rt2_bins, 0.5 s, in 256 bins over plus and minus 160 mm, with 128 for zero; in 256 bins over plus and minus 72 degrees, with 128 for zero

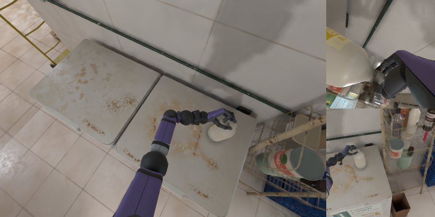R 567 -191 1160, -12 -99 -10, 98 -13 13, 27, tips 13 25 122, 24 70 124, 5 65 122, -9 30 74, -18 32 66. Base. Camera 249 27 1811, 32 18 -93, 49 -87 0

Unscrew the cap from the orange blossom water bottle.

0 126 129 121 128 128 128 221 128 131 127 128 125 127 127 126 127 128 128 127 128 128 126 128 128 128
